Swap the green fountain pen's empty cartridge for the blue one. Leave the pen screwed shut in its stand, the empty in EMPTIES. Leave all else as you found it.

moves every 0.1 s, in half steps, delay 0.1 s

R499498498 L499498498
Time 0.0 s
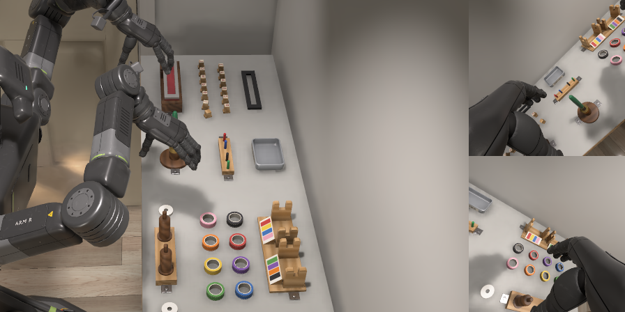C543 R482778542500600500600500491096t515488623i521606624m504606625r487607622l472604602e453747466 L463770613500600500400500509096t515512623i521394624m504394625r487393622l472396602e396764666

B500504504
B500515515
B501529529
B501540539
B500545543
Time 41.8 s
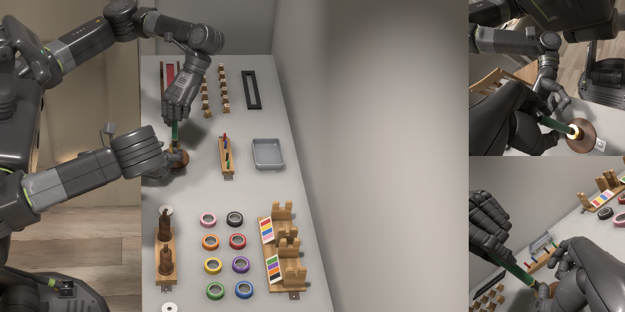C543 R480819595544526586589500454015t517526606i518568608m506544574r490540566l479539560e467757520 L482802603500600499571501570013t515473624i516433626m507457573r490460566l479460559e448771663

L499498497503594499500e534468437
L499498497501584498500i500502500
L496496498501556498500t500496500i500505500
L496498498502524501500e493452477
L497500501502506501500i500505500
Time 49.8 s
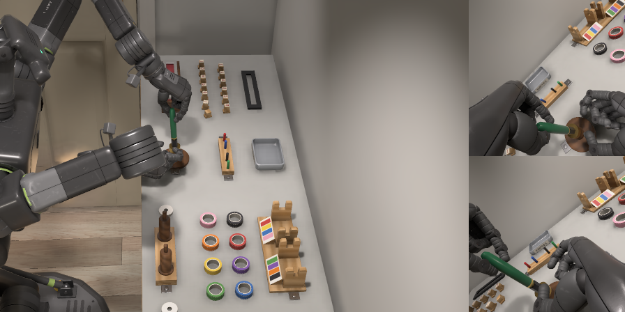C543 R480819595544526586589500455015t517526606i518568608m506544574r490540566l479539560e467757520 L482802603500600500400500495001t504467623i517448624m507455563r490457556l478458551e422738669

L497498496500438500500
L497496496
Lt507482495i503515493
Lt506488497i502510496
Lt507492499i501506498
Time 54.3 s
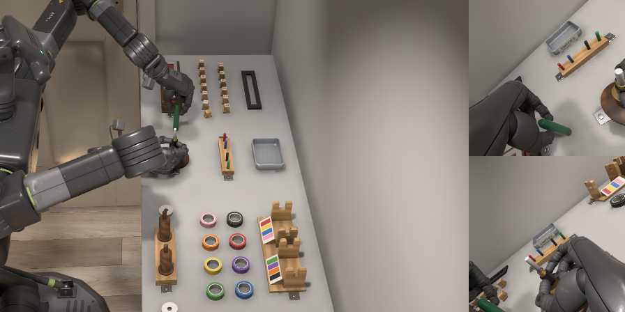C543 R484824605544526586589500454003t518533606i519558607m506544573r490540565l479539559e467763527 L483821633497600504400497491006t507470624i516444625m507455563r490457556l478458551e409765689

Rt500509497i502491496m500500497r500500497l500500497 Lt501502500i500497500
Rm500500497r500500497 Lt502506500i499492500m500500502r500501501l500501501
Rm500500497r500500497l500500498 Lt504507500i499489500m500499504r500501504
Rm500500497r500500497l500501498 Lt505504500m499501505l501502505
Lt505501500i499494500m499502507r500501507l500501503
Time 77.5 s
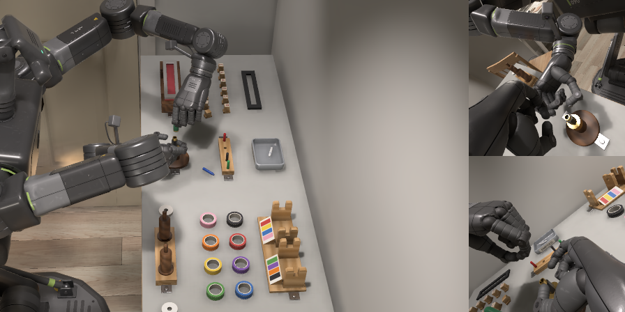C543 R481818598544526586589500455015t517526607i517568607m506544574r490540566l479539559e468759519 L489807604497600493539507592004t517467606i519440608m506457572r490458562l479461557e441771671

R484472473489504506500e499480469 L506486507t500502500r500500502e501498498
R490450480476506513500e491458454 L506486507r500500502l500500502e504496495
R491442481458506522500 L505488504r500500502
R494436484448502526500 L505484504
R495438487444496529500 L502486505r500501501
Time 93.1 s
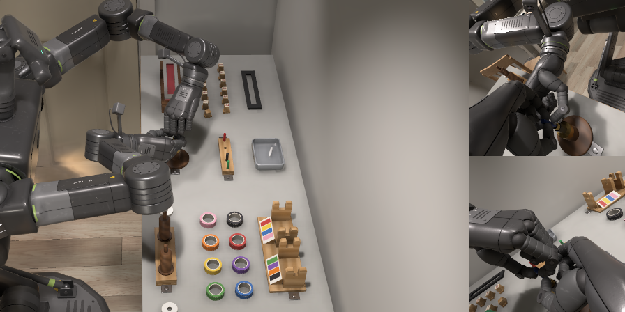C543 R484817604547534582587500450000t517536606i519554607m507544567r490541560l479540554e473777515 L483814602497600494542507591000t518465606i519446607m506457572r490460564l479461559e439775674

Lt500496499m500500497r500500497l501499497
Lm500500497r500500497
Lt500496499m500500497l500500498
Lm500500497r500500497l500500498
Rt500501500m500500501r500500501l500500501 Lt501495498i501505498m500500497l500500498
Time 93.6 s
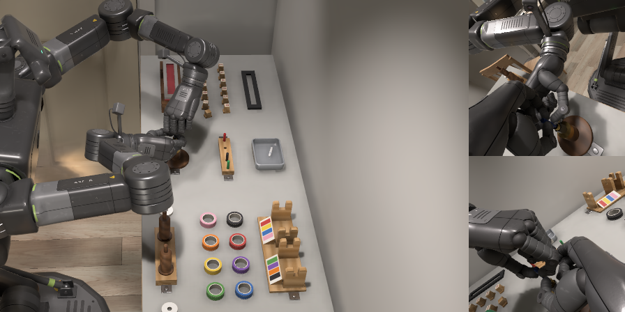C543 R484817604547534582587500450000t517536606i519554607m507544567r490541560l479540554e473777515 L483814602498600494542507591000t518464606i519446608m506457568r490460560l479461555e439775674

Ri500499500r500500501l500500501 Lt501492496i501507496m500500497r500499497l500499498
Rt500499500i500501500m500500499r500500499l500500499 Li501508495m500500497l500499498
Rt500499500i500502500m500500499r500500499l500500499 Lt501492496i501509495m500499498
Rt500497500i500503500 Lm500499498r500499499l500499499
Rt500495500i499507500m500500502r500500502l500500502 Lt501493497i502507496l500499499
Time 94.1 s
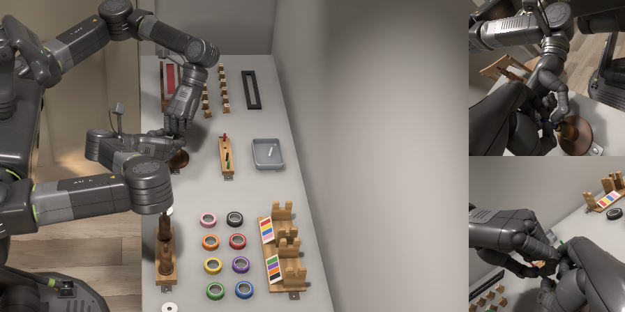C543 R484817604547534581587500450000t517535606i519556607m507544567r490541559l479540554e473777515 L483814602498600494542507591000t518464606i519446608m506456564r490459557l479460552e439774674

Rt500493500i499509500m500499505l500499504 Lt500496498i501505497m500499499r499499499
Rt500495500i499507500m500500505 Lt500496499i501504498r499499499
Rm500500505r500500502l501499503 Lm500500501
Lr500499500
Rr500500502l501500502 Ll500500501
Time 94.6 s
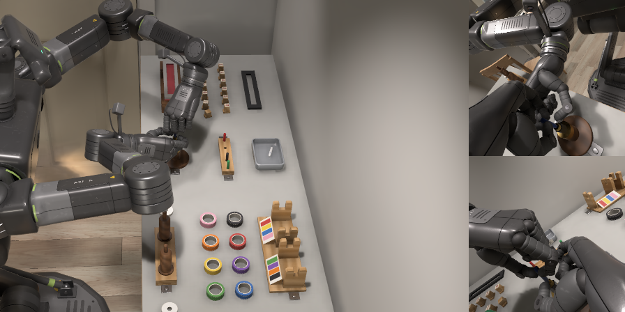C543 R484817604547534582587500450011t517529606i518565608m507544573r490541562l479539558e473777515 L483814602498600494542507591000t518464606i520446608m506455563r490458556l478459551e439774674

Rr500500502 Li500505497
Rm500500501
R498498499504498497500r499500502e497486505 L499498497t501496498m500500499l501500499
R499498502506496496500e496470509 L500500496t501495498r500500499
R499496502506494496500r500499501e492462512 Le499492497
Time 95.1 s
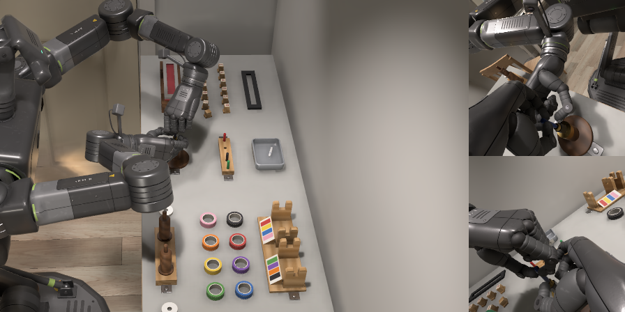C543 R484817604546531583587500451011t517529606i518565608m507544574r490541565l479539560e473774516 L483814602498600494542507591000t518464606i519446608m506455563r490457556l478459551e439775673

R500496500505496498500e490460513 L499502497
R500496500506496496500e488458516 L498502499500500500500t500494497i501506496
R500498500506496496500e487460518 Lt501494497
L498502499t501493497i502507496
Lt501492497i502508496
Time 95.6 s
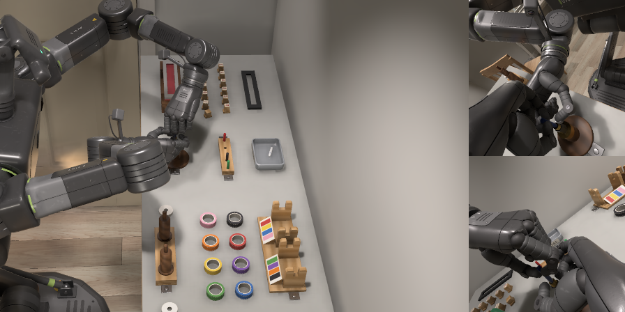C543 R484816605544526586589500454011t517529606i518565608m507544574r490540566l479539560e470764519 L483814602497600494542507591000t518464606i519446608m506455563r490457556l478459551e439773673

Lt501492496i502509495
hold
hold
hold
R499498497
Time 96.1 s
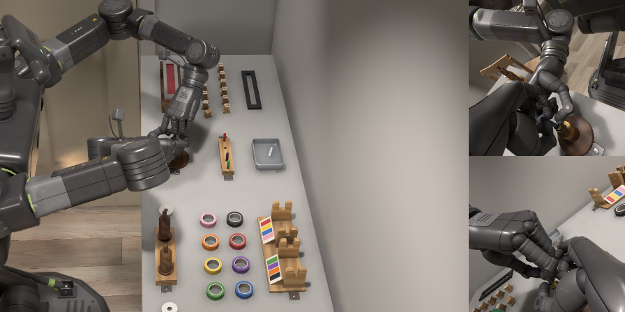C543 R484816605544526586589500454011t517529606i518565608m507544574r490540566l479539560e470764519 L483815602497600494542507591000t518463606i524447608m506455563r490457556l478459551e439773673

Rt500503500i500497500
Rt500505500i500495500
hold
Ri501495500
Rt500502500i501495500
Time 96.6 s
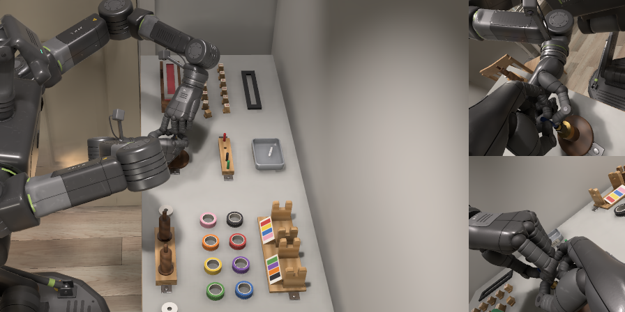C543 R484816605544526586589500454004t517533606i518560608m507544574r490540566l479539560e470764519 L483815602497600494542507591000t518463606i524447608m506455563r490457556l478459551e439773673

Ri501495500 Lt502492496i497509494
Rt500502500i500495500
Rt500498500i500495500
Rt500499500i500499500
Rt500502498i500498498m500500499r500500499l500500499
Rt501505497i501497497m500500497r500500497l500500497 Lt503492497i497509494
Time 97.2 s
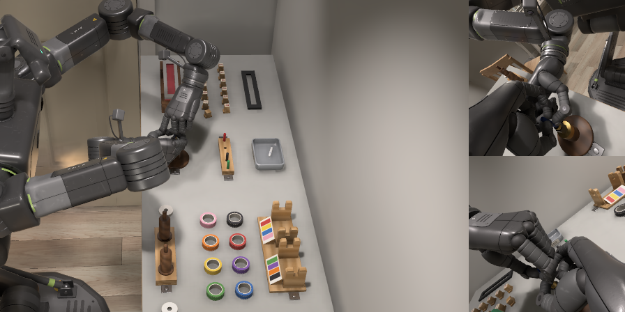C543 R484816604544526586589500454001t517533607i519554608m507544574r490540566l479539560e470764519 L483815602497600494542507591000t518463606i524447608m506455563r490457556l478459551e439773673

Rl501500497
Rt501505498i501496498m500500497r500500497
Rt501504499m500500497r500500497l501501497
Rm500500497
Ri501495498m500500497r500500497 Lt503494497i499507495
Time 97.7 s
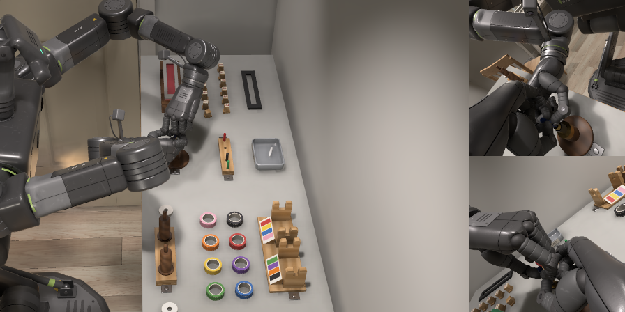C543 R484816605544526586589500454000t517536605i519554608m507544570r491540561l480539555e470765519 L483815602497600494542507591000t518464606i522447608m506455563r490457556l478459551e439773673

Rm500500497r500500497l500500498 Lt501498499i499502499
Lt500501500i501500500
Rm500500497r499501498l500500498 Li501499500
Lt499502500i501498500
Ri500495497m500500497r499501499l500501499 Lt499503500i500497500
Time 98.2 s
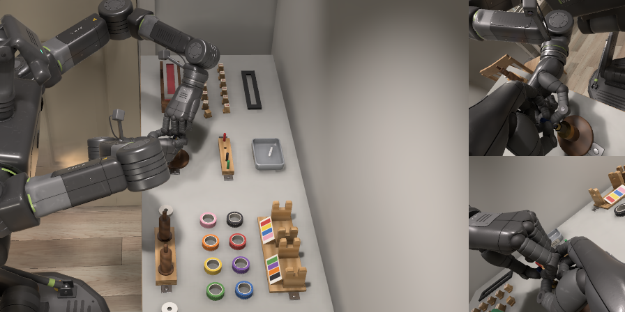C543 R484816605544526586589500454000t517536605i520554608m507544566r490540558l479540553e470764519 L483815602497600494542507591000t518465606i522446608m506455563r490457556l478459551e439773673

Lt500506500i500491500m500501502r500501502l500501501
Rm500501498r500501499l500501499 Lt500507500i498487500m500501506r500501504l500501503
Lt500504500i497487500m500501508l501502507
Li497495500m500501507r500501506l501501506
Rt500503499r500501499l500501499 Li498501500m500500506l500500503
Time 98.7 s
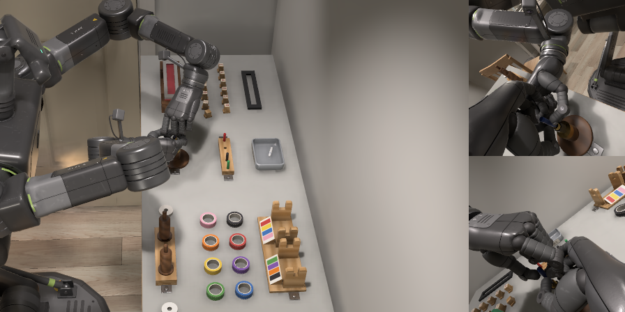C543 R484816605544526586589500454000t518536605i519553608m507545563r490541557l478541551e470764519 L483815602497600494542507591012t518472606i519432608m506457569r490458560l479461555e439774673

L499496497r500500503l500500502
L500494496t500498500i499502500r500501504l500500502
Lt500496500i500505500r500501503
hold
L499496497i501505500
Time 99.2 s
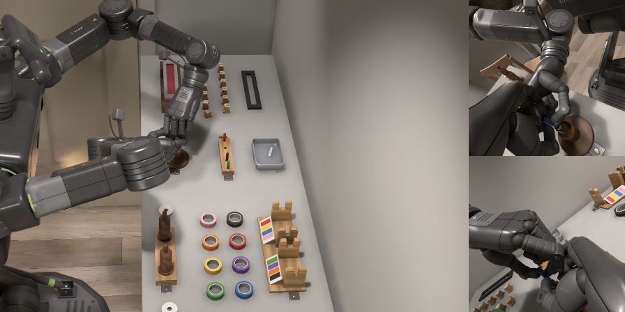C543 R484816605544526586589500454000t517536606i519553608m507545563r490542556l478542551e470764519 L483814602497600494542507591008t518469606i518437608m506457574r490460566l478461559e439773673

Lt500498500i501505500
Li501505500
Lt500498500i500505500
Lt500497500i500505500
Lt500497500i500505500
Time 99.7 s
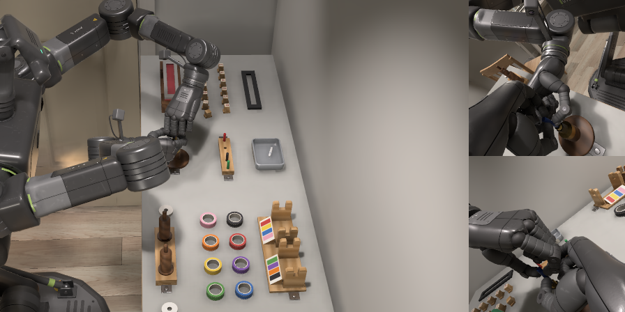C543 R484816605544526586589500454000t517536606i519553608m507545563r490542556l478542551e470764519 L483814602497600494542507591001t518466606i519444608m506457574r490460566l479461559e439773673

Lt500497500
Lt500500499i500502498
Lt500497498i501503497m500500497r500500497l500500498
Li501504497l501500497
Lt501495498i501505498m500500497r500500497
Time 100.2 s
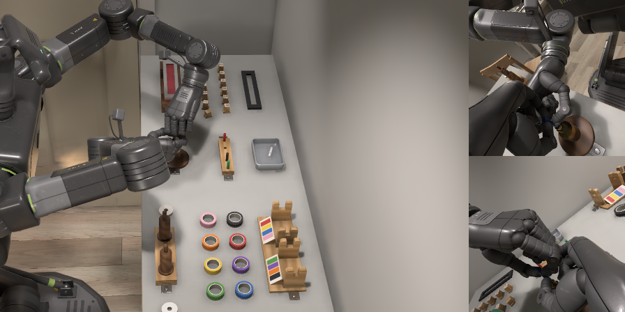C543 R484816605544526586589500454000t517536606i519553608m507545563r490542556l478542551e470764519 L483814602497600494542507591000t517465606i519446607m506457572r490460564l478461558e439773673

Lm500500497r500500497l501499498
Lm500500497r500500497l501500498
Lm500500497l500500498
Rt501505498i501493495m500500501l500500501 Lt501493497i501506497m500500497r500500497l500500498
Rt502513494i503487490m500499502r500500502l501499502 L498500499t502486492i503513491m500500497r500499498
R499500497t503521488i505481484 L498502499t503478486i504519485l500499498
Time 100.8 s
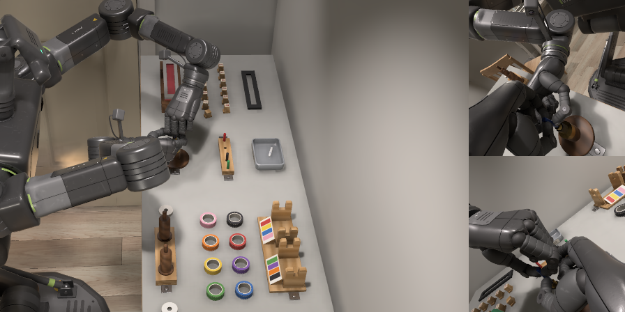C543 R484816605544526586589500454000t517536606i519553607m507545563r490542556l478542551e470764519 L483814602497600494542507591000t518464606i519447608m507456567r490460560l479460554e439773673

R498502499t503522487i505480484r500501500l501500500e497492507 L498504499t503477485i505521484m500499498r500499498
R499504497i505479483m500501499e495492511 L497506496t503477484m500499498l500499498
R499506497e497494507 L496508498i505521483r499499498
R498510499l500500499e498500508 L498510499m500499498
R498512499e498500510 L499510497t504477484l500499499
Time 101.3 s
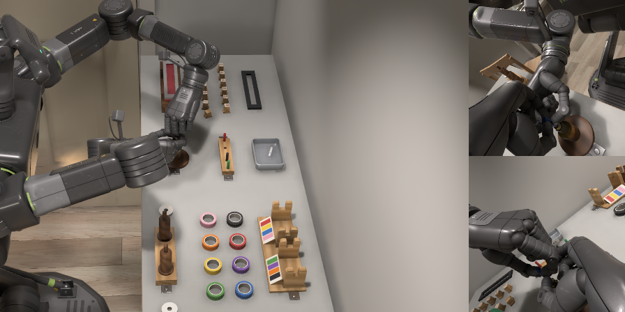C543 R484817604544526586589500454000t517537605i519552607m507545563r490543557l479542551e469763521 L483815602498600494542507591000t517464606i519447608m507455564r490459557l478459552e439773673

R499514497e498502510 L499514497r500499499
R499512497e498500510 L499512497
R498512499 L496510498
R498514499 L498512499
R500514500 L498514499
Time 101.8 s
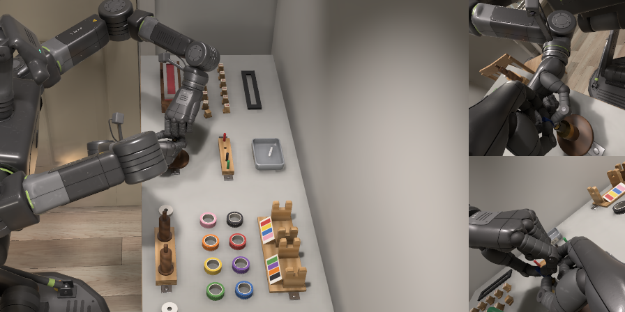C543 R484819604544525586589500454000t518537605i519552607m507545563r490543556l478542551e469763522 L483816601498600494542507591000t517464606i519447607m507455563r490458556l478458551e439774673

hold
Rt503522486i505480484
R501514498
L498512499
R499508497 L498506499
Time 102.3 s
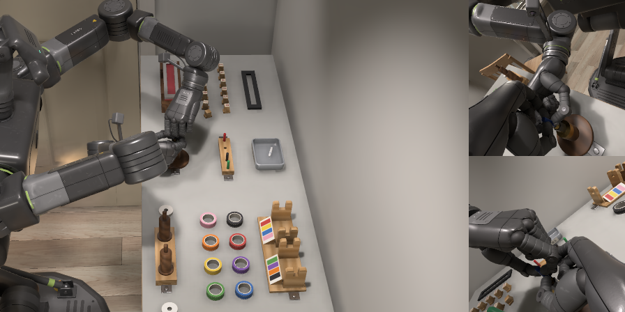C543 R484819604544525586589500454000t519537605i519552607m507545563r490543556l478542551e469763523 L483816601498600494542507591000t517464606i519447607m507455563r490458556l478458551e439775673

R499502497 L498502499t503481488i504516489r500499500
L498500499t501493497i501506497
R498502499 Lt500501500i500500499r500501500
Lt500502500i500499500r500501500
Lt500503500i500498500
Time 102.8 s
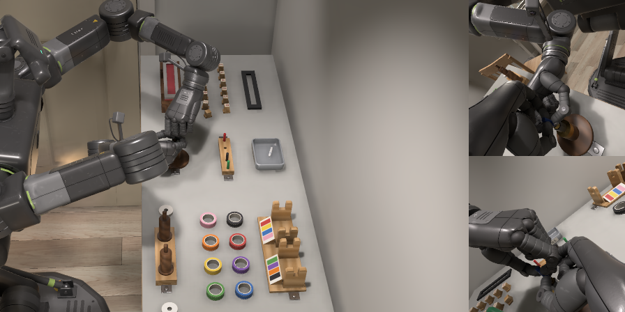C543 R484819605544526586589500454000t519537605i519552608m507545563r490543556l478542551e468762522 L483816602497600494542507591000t517465606i519446607m507455563r490458556l478458551e439775673

Lt500503500i500498500
Lt500506500i499492500m500501502r500500501l500501501
Lt500507500i498491500m500501505r500502503
Lt501504500i499492500m500501506r500501506l501502505
Lt501500500m500500506l500501503
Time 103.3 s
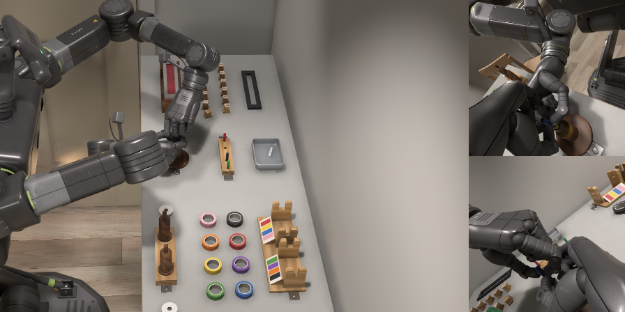C543 R484818605544526586589500454000t519538605i519552608m507545563r490543556l478542551e468762522 L483817602497600494542507591010t517472606i518438607m507456566r490459558l478459552e439775673

Lm500500506r500500503l501502506
Lm500500505r500500502
Lr500500502l501501504
L499488497m500500502r500500502
L499474497r500500502
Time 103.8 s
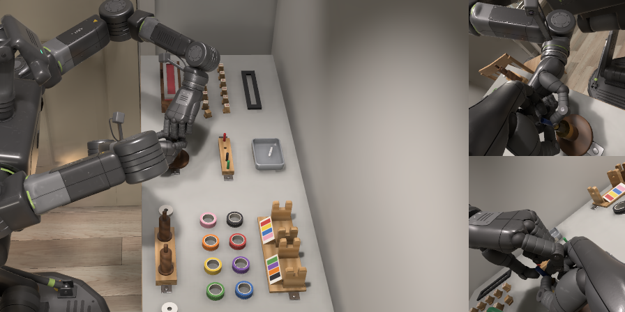C543 R484818605544526586589500454000t519538605i519552608m507545563r490543556l478542551e468762522 L483816602497600494542507591010t518471606i518435607m507456573r490460564l479461559e439774673

L498462499r500500502
L498454499
L499448497
L499448497
L497456496e501478494
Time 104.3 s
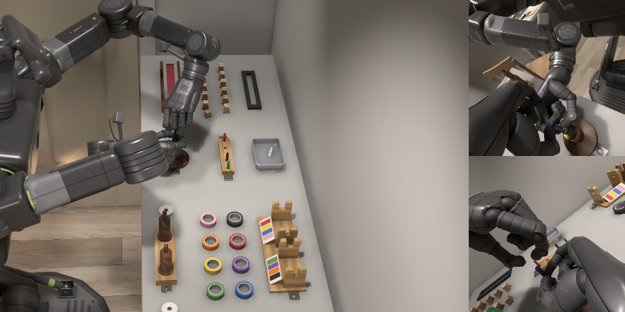C543 R484818605544526586589500454000t519538605i519552608m507545563r490543556l478542551e468762522 L483806602497600494542507591010t518471606i518435607m507456574r490460566l479461559e439771672

L497466496e497480496
L498482499
R498502499 L498492499
hold
hold
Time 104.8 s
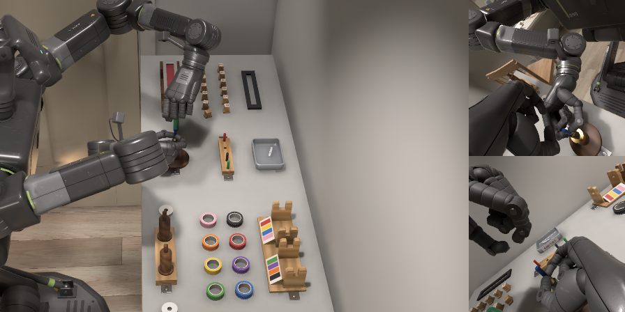C543 R484818605544526586589500454000t519538605i519552608m507545563r490543556l478542551e468762522 L483800602497600494542507591010t518471606i518435607m507456574r490460566l479461559e439768671

Li500500501
Lt500503505i499496507
Lt500513514i497483515
Lt501527518i497469516
Lt499531513i499465509
Lt499529504
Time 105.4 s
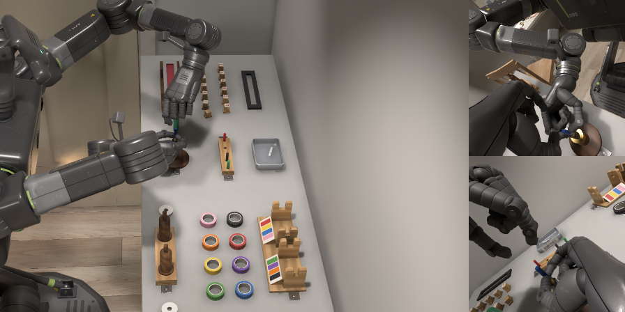C543 R484818605544526586589500454000t519538605i519552608m507545563r490543556l478542551e468762522 L483800602497600494542507591041t519489622i514411625m507456574r490460566l479461559e439768671

Lt497517499i501489498
hold
Lt498503499i500499500
hold
hold
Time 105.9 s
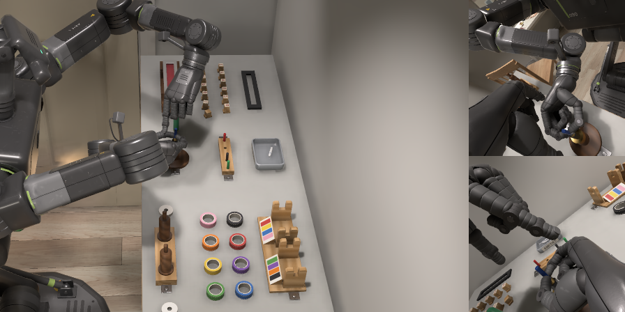C543 R484818605544526586589500454000t519538605i519552608m507545563r490543556l478542551e468762522 L483800602497600494542507591071t515512623i515396624m507456574r490460566l479461559e439768671

hold
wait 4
Rt501516491i503485489 L498490504t500491502i500508502
Rt500505498i501495498 L499482511t500486502i500514502
Rt500499500i500500501 L499478515t500484501i500516501
Rt500499500i499501500 L499480517500498500500t500488500i500512500
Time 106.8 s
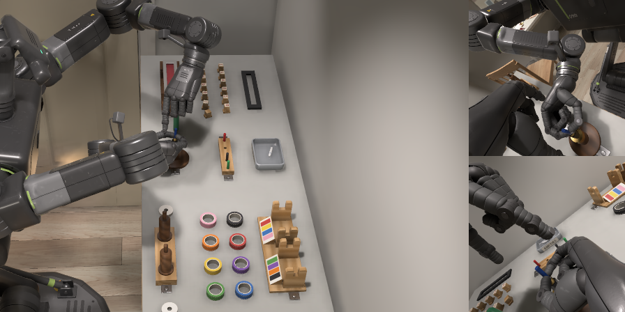C543 R484818605544526586589500454000t519537605i519553608m507545563r490543556l478542551e468762522 L483798603497600494542507591057t515502625i515405626m507456574r490460566l479461559e439767672

Rt500498499i500502499 L498484523500494500500t500490500i500511500
R496500498t500498500i500502499 L496488527503490499500t500489500i500512500
R494498493t499494500i499508499m500499502r500499502l500499501 L495492533503486499500t500487500i500512500
R491494487t498487501i498515499m500499505l500499503 L495496533503484499500t500489500i500511500
R490492480t497486501i498512500m500500506r500498506l500499503 L496500536503480499500t500491500i500505500
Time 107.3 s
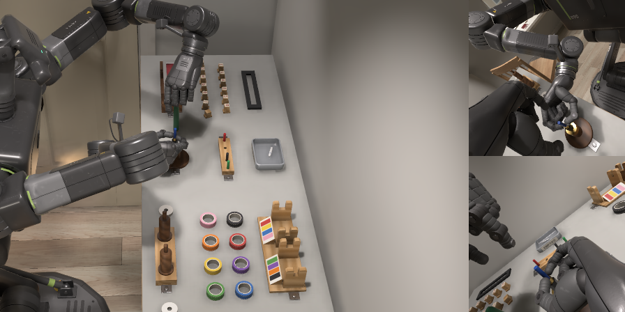C543 R484819604544526586589500454005t519532605i518559607m507545564r490542557l478541551e469762522 L483795611498600494534506594030t515484625i515423625m507456574r490460566l479461559e433767676

R489492477t498494501i499506500m499500506r500499504l501499506 L496502538503478499500t500492500i500505500e468502527
R486496473t500502501m499500506l500499504 L495504539503478499500t500501500e462502524
R484500473r500500502l500500503e498490495 L495504539504478500500t500495498i500510498m500500499r500500499l500500499e466502521
R485506475t500503500m500499503r500500502l500500502e496486503 L497508539504478500500t500500499i500501500m499500500r500500501l500499500
R488510479e493486510 L497506539503478499500t500492499i500505499m500500499r500500499
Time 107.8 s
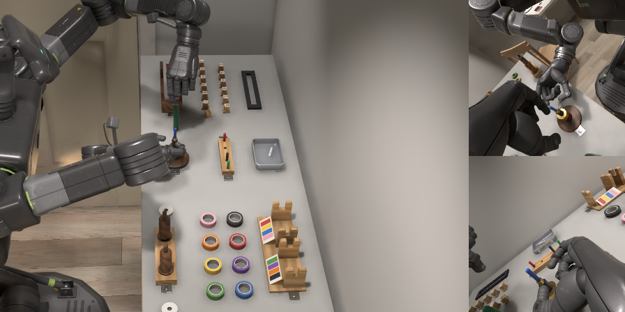C543 R481818598544526586589500454016t517525607i517568607m506544573r490541562l478540557e468760520 L482797622499600497515503599017t515477624i515433625m507456574r490460565l479461559e424769683

R490514484r500500502e495490515 L496508536503480499500t500501501i500498501m500500501r500500501l500500501
R494508489r500500502l501500501e494492517 L496506531503482499500t500499500i500502500
R494508493e498498510 L496516527504484500500t501493498i501508498m500500498r500500498l500500498
R497500496r500499501 L498516523503486499500t500501500i500499500m499500500r499500500l501500500
Rr500499501l500499501 L499520517502490501500
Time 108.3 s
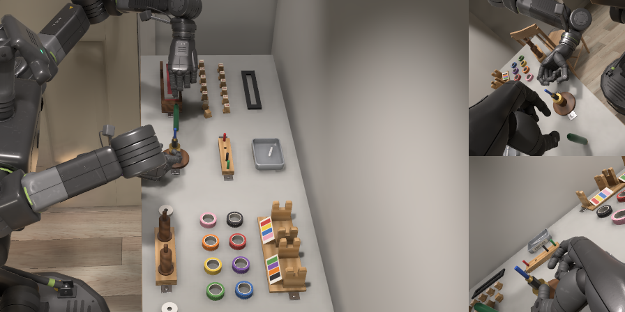C543 R479821595544526586589500454015t517526607i517568607m506543574r490541565l479540559e467758522 L482800631500600500498500600010t516471623i516437624m507456573r490460565l479461559e417771687

L499520511502492501500t499504501m500500502r500500501l500500501
L498520504
L497520501i499499500
L496518498
L497516496
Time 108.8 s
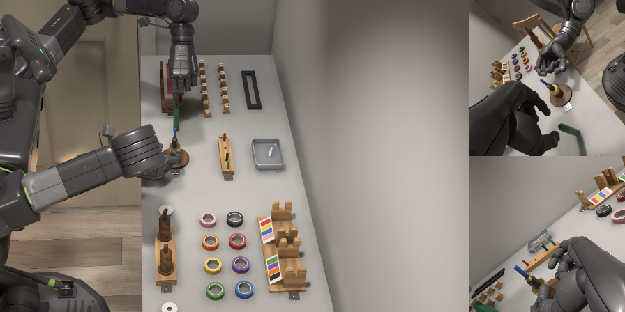C543 R479821595544526586589500454015t517526606i517568607m506543574r490540566l479539560e467758522 L482806633500600500493500600016t515475624i515432625m506456575r490460566l478461559e415773688

L499508497
R499498497
hold
hold
L497516496
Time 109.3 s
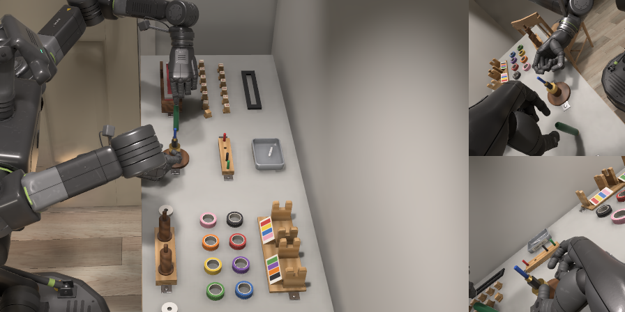C543 R479821595544526586589500454015t517526606i517568607m506543574r490540566l479539560e467758522 L482808633500600500494500600016t515475624i515432625m506456575r490460566l479461559e415774688

L497536496
L497548496
L499546497
L498538499
L498526499
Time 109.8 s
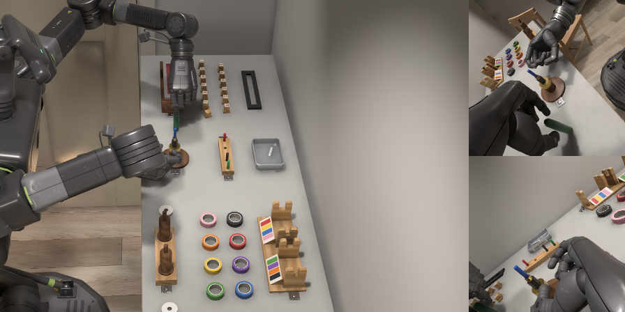C543 R479821595544526586589500454015t517526606i517568607m506543574r490540566l479539560e467758522 L482819633500600500494500600016t515475624i515432625m506456575r490460566l479461559e415778689

L497512496
hold
hold
Lt500498500i500502500
Lt500496500i500504500
Li500504500
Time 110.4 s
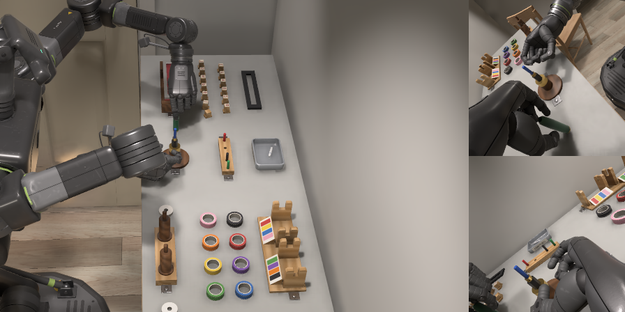C543 R479821595544526586589500454015t517526606i517568607m506543574r490540566l479539560e467758522 L482821633500600500494500600014t515473624i515433625m506456575r490460566l479461559e415778689

Lt500497500i500504500
Lt500497500i500504500
Li500504500
Lt500497500i501505500
Lt500497500i501505500
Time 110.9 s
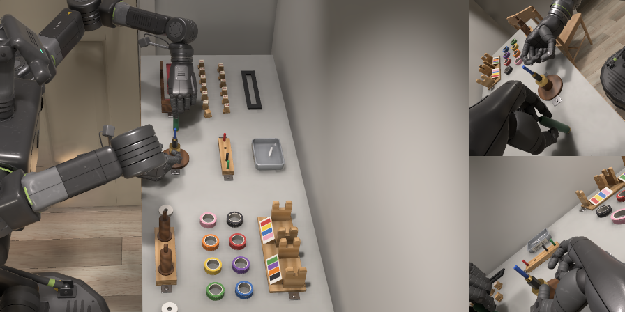C543 R479821595544526586589500454015t517526606i517568607m506543574r490540566l479539560e467758522 L482821633500600500494500600006t515469624i515439625m506456575r490460566l479461559e415778689

Li501505500
Lt500499500i500502499
Lt501493498i501507497m500500498r500500499l500500499
Lt501487496i502512495m500500497r500500497l501500497
Lt501485495i502514495
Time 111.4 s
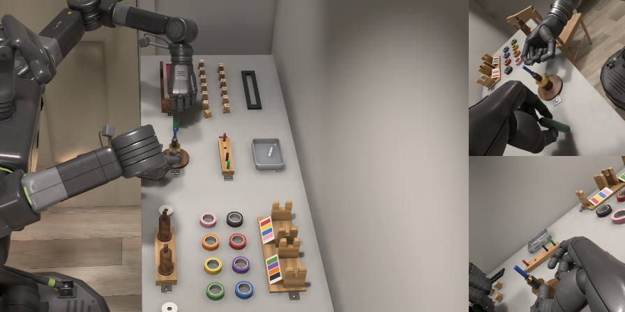C543 R479821595544526586589500454015t517526606i517568607m506543574r490540566l479539560e467758522 L482821633500600500494500600004t515468624i516442625m506456573r490460565l479461558e415778689

Lt501485495m500500497r500500497
Lm500500497r500500497l501500498
Lm500500497l500500498
Lm500500497r500500497l500500498
L498494499m500500497r500500497l500500498e497494501
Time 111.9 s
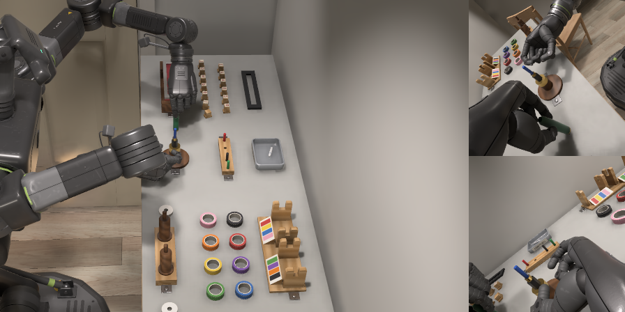C543 R479821595544526586589500454015t517526606i517568607m506543574r490540566l479539560e467758522 L482821633500600500494500600003t515467624i516442625m507456569r490460561l479461555e415778689

L498472499500498500500e498486499
L499446497500490500500m500500497r500499497l500499498e493482501
L499424497501464498500
L496418498500436500500
L497418496500418500500t502486496m500500497r499499499l500499499
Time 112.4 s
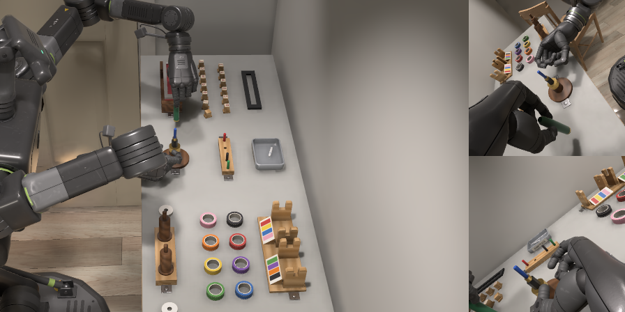C543 R479821595544526586589500454015t517526606i517568607m506543574r490540566l479539560e467758522 L482807633500600500470500595003t515467624i516442625m507456565r490459557l479460552e410774690

L497426492500412500500
L498434481500408500500e474476503
L498444471500410500500m500499499r500498499l500499499e491464496
L501454456500408500500e513454486
L501466445498410499500e532444475
